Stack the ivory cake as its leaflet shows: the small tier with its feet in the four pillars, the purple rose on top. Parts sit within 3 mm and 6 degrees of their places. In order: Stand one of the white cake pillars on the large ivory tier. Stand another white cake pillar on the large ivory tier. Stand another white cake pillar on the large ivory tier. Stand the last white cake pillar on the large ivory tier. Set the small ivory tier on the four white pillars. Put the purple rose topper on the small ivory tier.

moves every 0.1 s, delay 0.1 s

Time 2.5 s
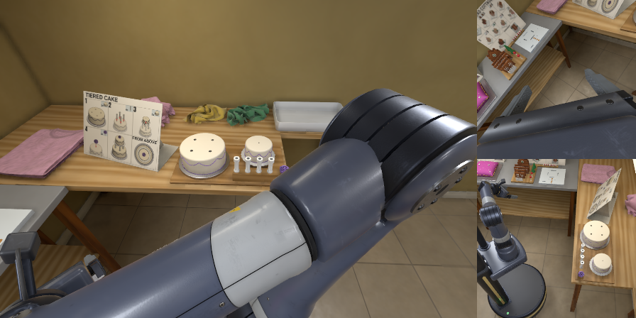C541 R424592282441566546567509574110e532530290

hold
B505498500
B518495500
R500500503 B532491500
B540488500
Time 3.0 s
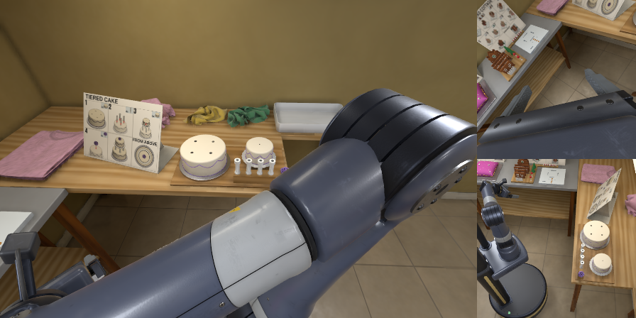C541 R423592283440566546567509574110e532530290

B538488500
B528491501
B513496501
hold
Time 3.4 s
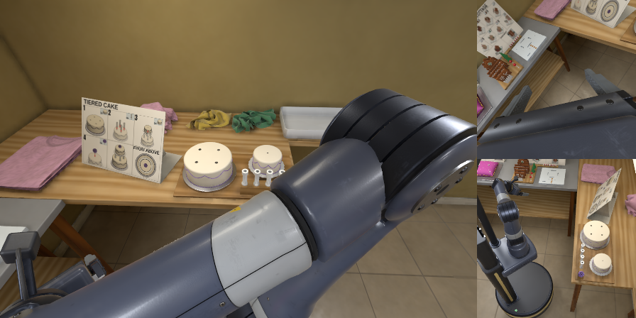C541 R424592282441566546567509574110e533531289

hold
hold
hold
R499504505501502501500
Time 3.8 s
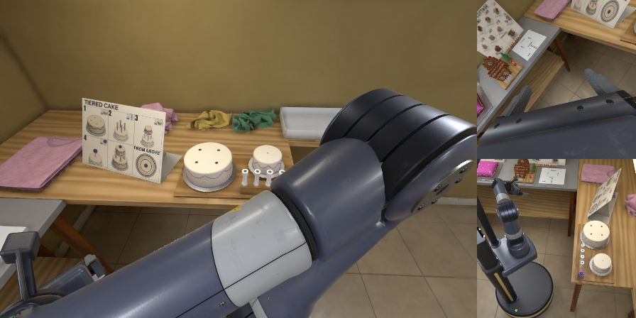C541 R424592282441566546567509574110e532531290

R497510510502505501500
R494517519503507502500
R492522527503509503500
R491523537504510503500
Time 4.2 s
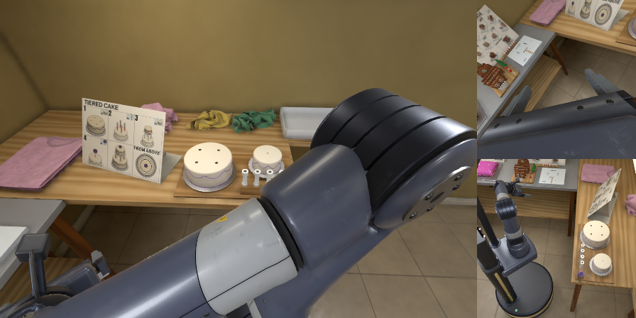C541 R422597288443563553573508568110e529529288

R490522545505508503492
R492520551504506502500
R495516552503505501500
R499512553503504501500
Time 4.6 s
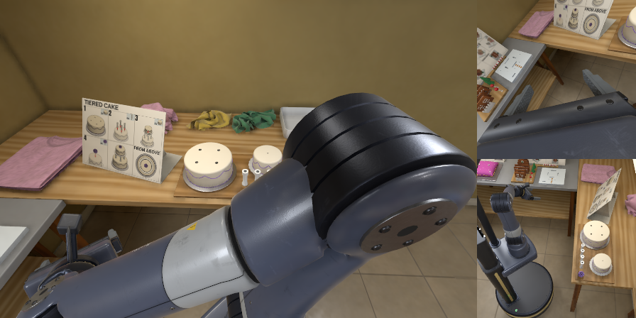C541 R418606308448558562580507560102e521527281

R502509554502503501491
R506506554502502500500
R509505554502502500500
R513504553501502500500
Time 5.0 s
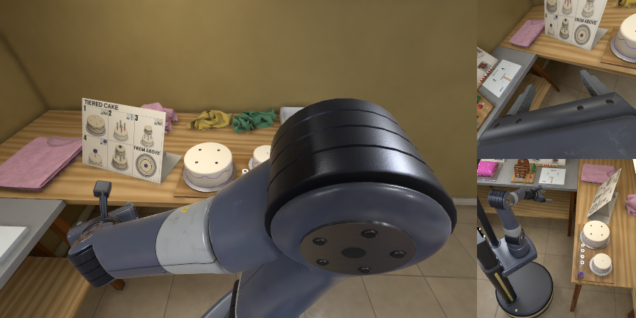C541 R419611331450556566582506557093e515527277

R517502552501502499491
R520501552
R523501550501501500500
R527501547501502499500
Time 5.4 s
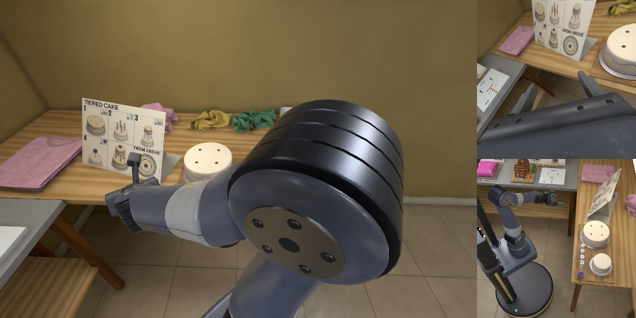C541 R427612353452556567583505555084e511526277

R531501545501502499491
R534501543500502499500
R536502542
R539504538500501499500
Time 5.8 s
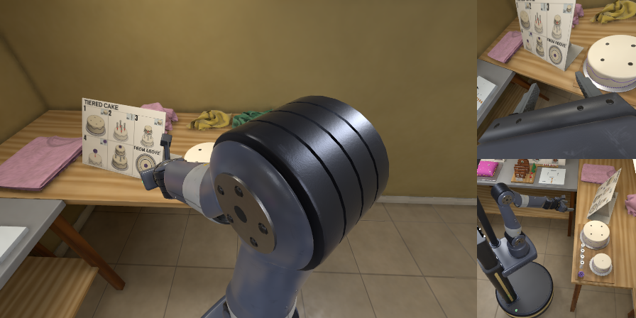C541 R440613372454557568584504554075e507526279

R541505533500501498492
R543505531499502498500
R544507529
R547509525499501498500
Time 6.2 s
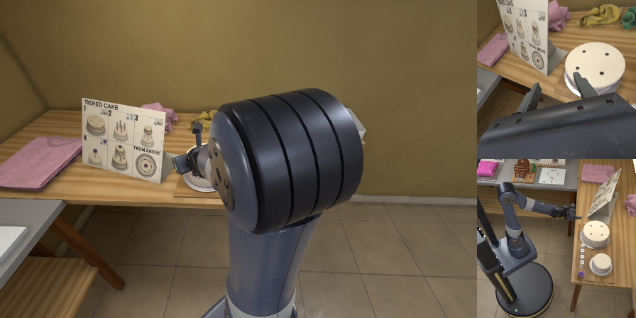C541 R458616386456559568585503553067e505527284

R549510520499500498491
R550511517499500498500
R550511516499500498500
R550511512
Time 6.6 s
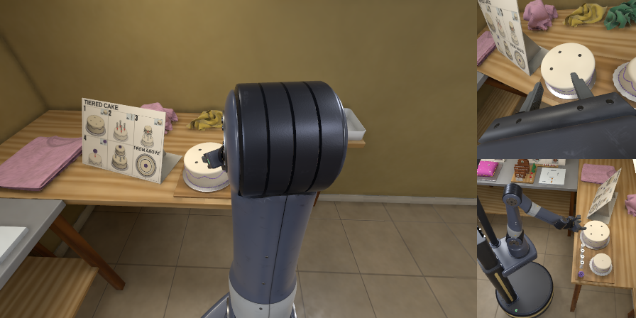C541 R479620394457561567585502553058e506527292

R551513506499499499492
R552514501499498499500
R552514499500498499500
R551514497500498499500
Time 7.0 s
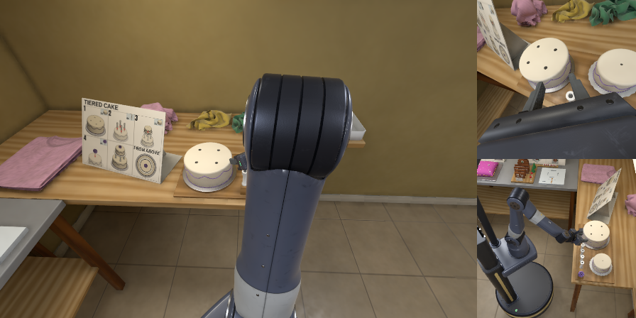C541 R501626396456562565584502555050e512529299

R551514496500498499492
R550513490501498500500
R548513484502499501492
R547513480503499501500
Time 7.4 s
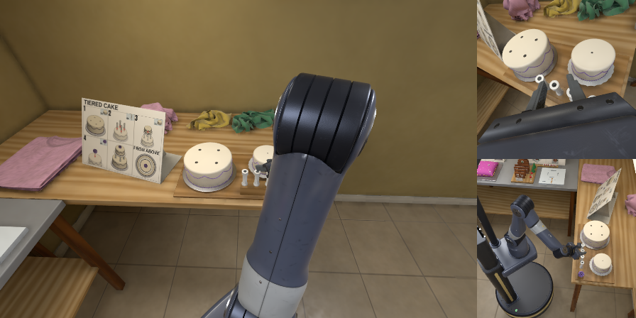C541 R523632392454561564582501558038e522532306

R545512479503498501500
R542514481503498502500
R537517486503498502500
R522518497
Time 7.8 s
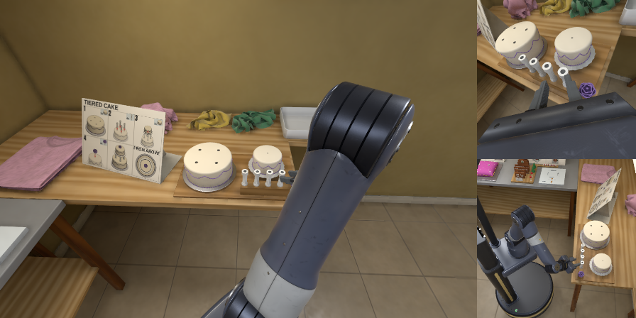C541 R542638384451556566580500560034e534536308

R505517506
R497511508500500500500
R497504505
R499501501
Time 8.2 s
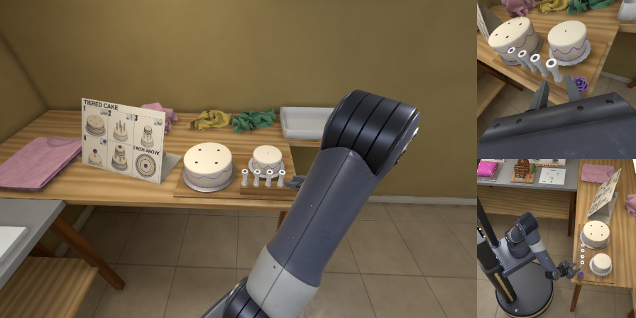C541 R545644385449555566580500561034e542541313

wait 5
R499499499
hold
hold
hold
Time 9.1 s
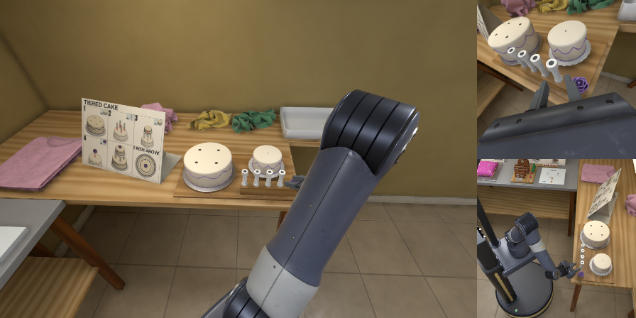C541 R545644385450555566580500560034e542541313

R497502503
R494505506
R491508510
R489509513
R488510514
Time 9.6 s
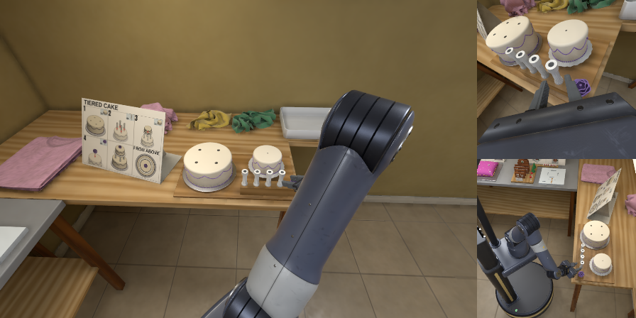C541 R543646388450555566580500560034e542542316

R488510513
R490508510
R493506507
hold
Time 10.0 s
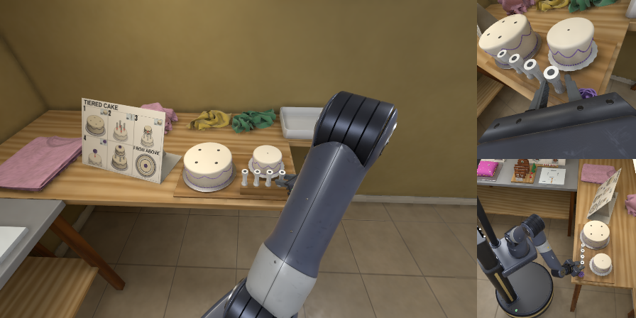C541 R538650393450556566580500560034e541545321

R499501501
hold
hold
R499499499500500500475
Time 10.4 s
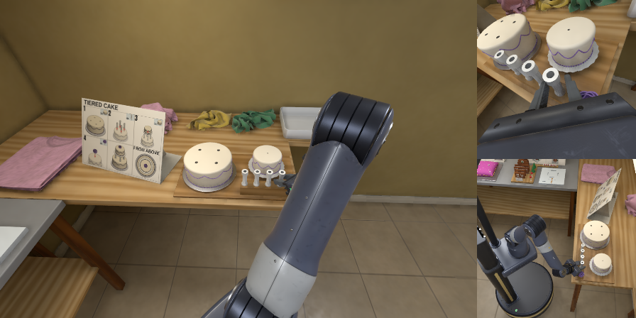C541 R537651395450555566580500560034e541545322

hold
hold
hold
hold
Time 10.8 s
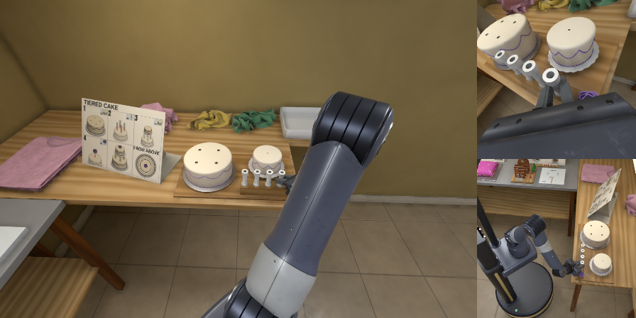C541 R537651394450555566580500560016e541545322

hold
R500498500500500499493
R500493500
R499485500500500500500
R499473499
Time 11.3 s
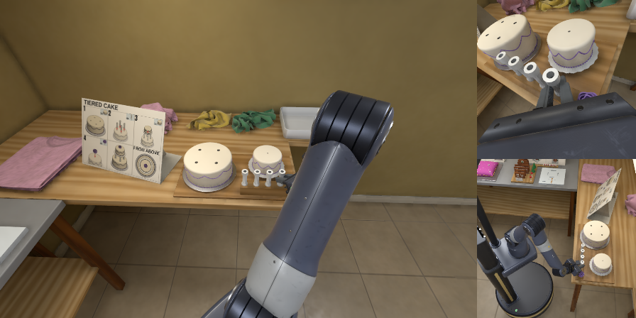C541 R537649394450556566580500560015e540544321

R499464499
R498458500
R495456503
R485459508
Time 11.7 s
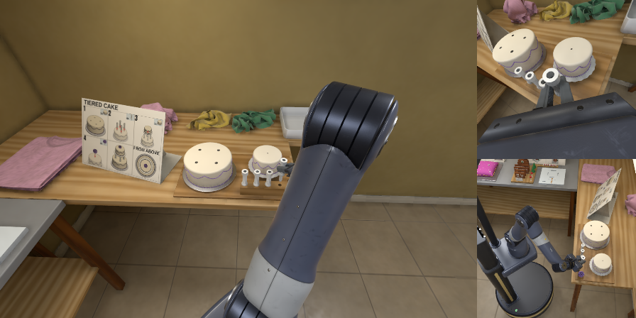C541 R537633395450556566580500560015e534537313

R473465512
R461477517
R455488521
R452495523
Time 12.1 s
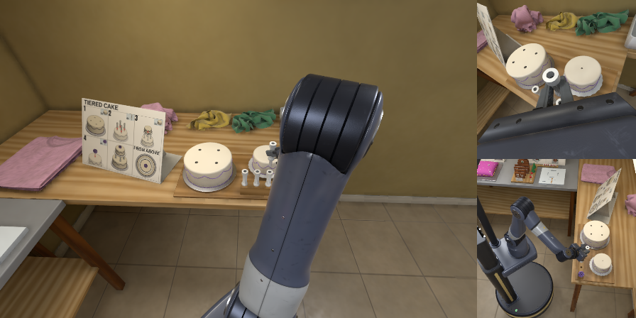C541 R524621401450556566580500560015e524532306

R452497523
R451498523
R451498523
R450498522
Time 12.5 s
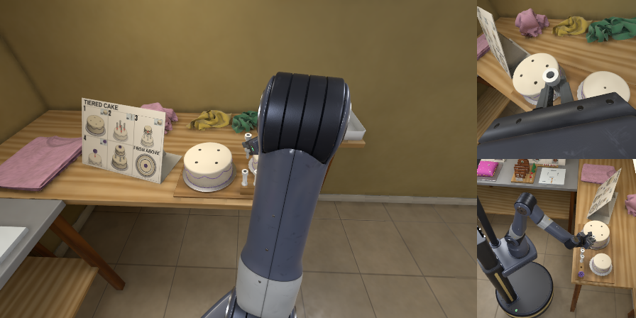C541 R503620411450556566580500560015e517532309

R451499522
R451499523
R452498523
R451498523
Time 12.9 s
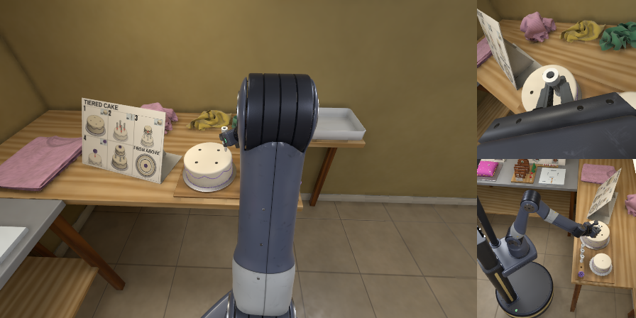C541 R482619421450556566580500560015e510534315

R452499522
R456502521
R462506518
R473512512
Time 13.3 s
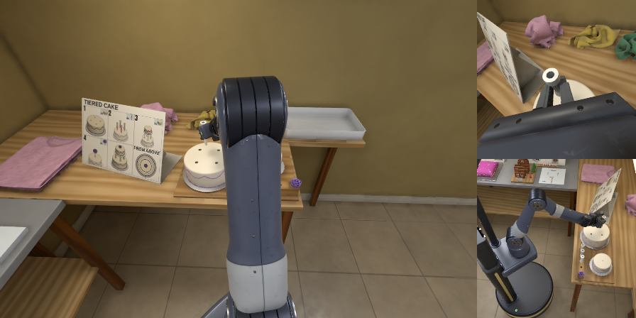C541 R462619431450556566580500560015e502538322

R484514507
R494510503
hold
R501501499
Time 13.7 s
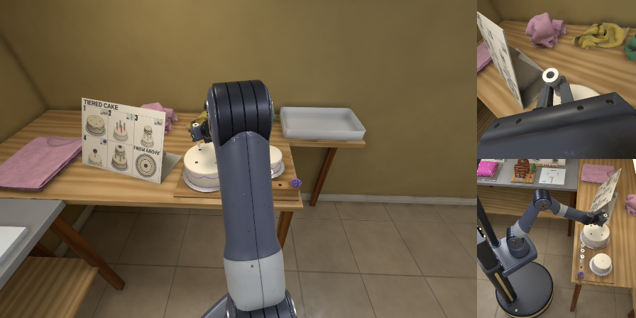C541 R456624434450556566580500560015e498542328

R501500499
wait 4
R501499499
hold
hold
hold
R502503499
R502508498
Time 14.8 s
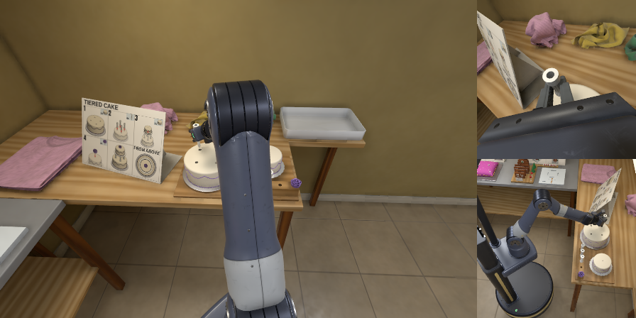C541 R456625434450556566580500560015e498542328

R502510498
R501510499
R501510500
R500511500
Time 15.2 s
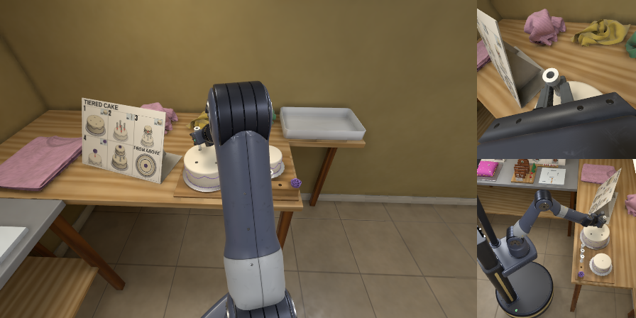C541 R457629434450556566580500560015e498543330

R500514499
R501516499
R501514499
R501512499
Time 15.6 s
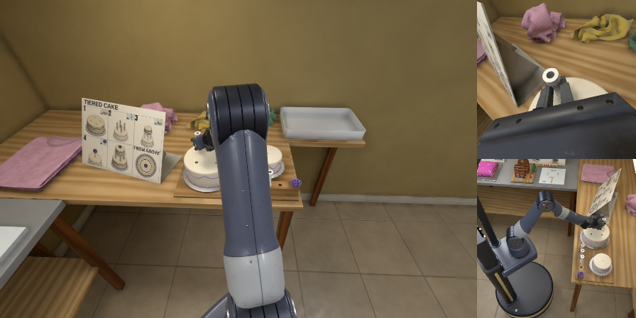C541 R457635434450556566580500560015e497545333

R501507499
hold
hold
R500500499500500500519
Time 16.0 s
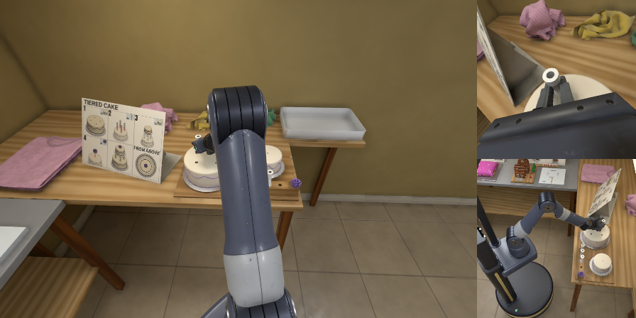C541 R457638434450556566580500560015e497547334

hold
hold
hold
R501499499
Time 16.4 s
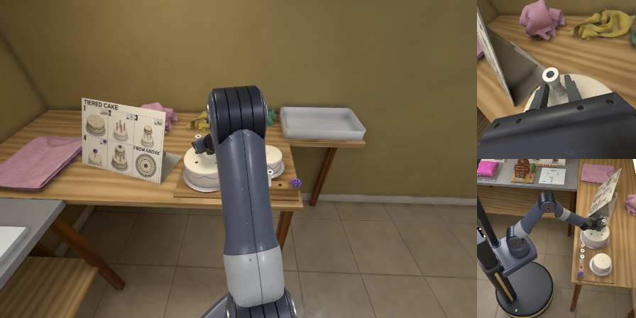C541 R457638433450556566580500560034e497547335

R504496495
R508492490
R513486484
R518484479
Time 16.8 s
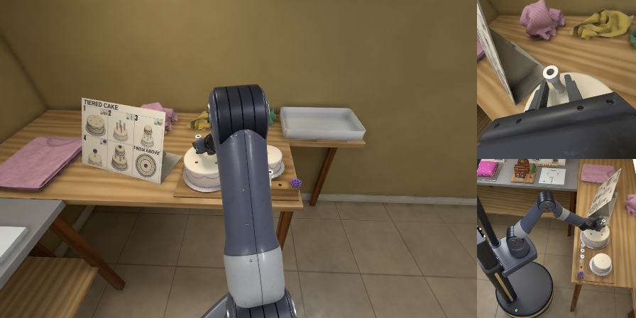C541 R458636432450556566580500560034e498545332

R525485476
R531489474
R538495473
R543500473
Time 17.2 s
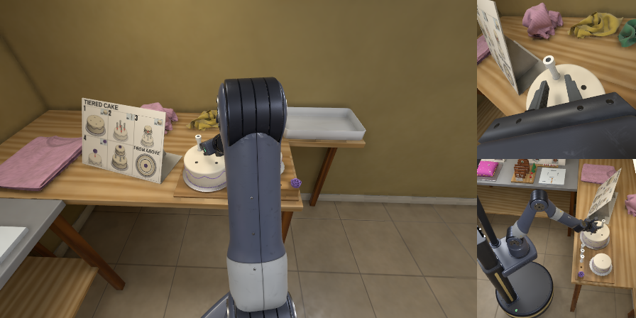C541 R468631422450555566580500560034e503538323

R545503474
R545504474499500499500
R545503474
R545503474
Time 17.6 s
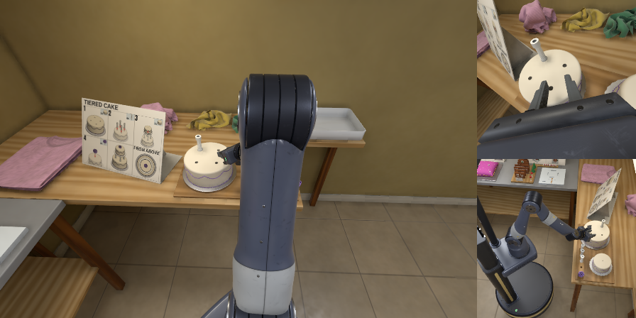C541 R487631410450556566580500560034e511535316

R544504475
R544504475
R545504474
R546503474
